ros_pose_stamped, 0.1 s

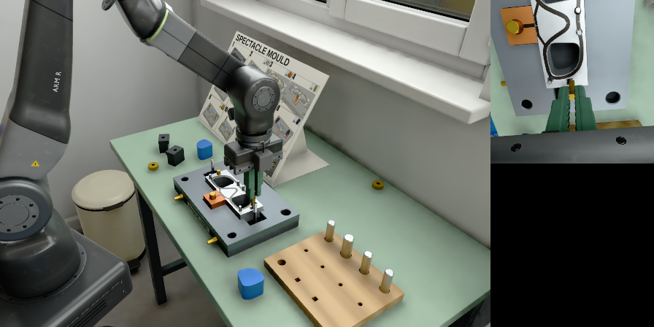R 407 -261 85, 0 -1 -100, 91 -41 0, 6. Camera -166 -630 611, 69 47 -56, 56 -83 0
pose: {position: {x: 0.4072, y: -0.2612, z: 0.0854}, orientation: {x: 0.839, y: 0.543, z: -0.002, w: 0.002}}
gripper: {position: 0.0059}

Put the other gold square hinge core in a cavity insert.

pose: {position: {x: 0.4039, y: -0.2595, z: 0.0808}, orientation: {x: 0.839, y: 0.543, z: -0.007, w: 0.006}}
gripper: {position: 0.0000}
